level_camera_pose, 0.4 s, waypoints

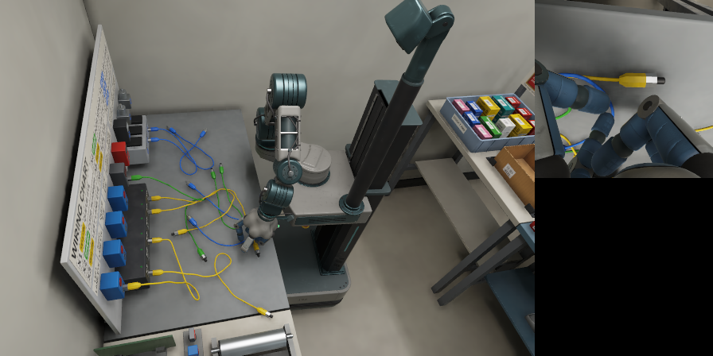R 43 1063 592, -26 96 -8, -44 -19 -88, 42, tips 0 -31 128, -24 0 98, 0 30 157, -30 0 158. Base. Camera 1916, 7 77 63, 100 -10 0
R511766398474596492456481412042t500500500i500500500m500500500r500500500 B500500500

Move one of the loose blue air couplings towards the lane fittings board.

R497752400473596507423483438043
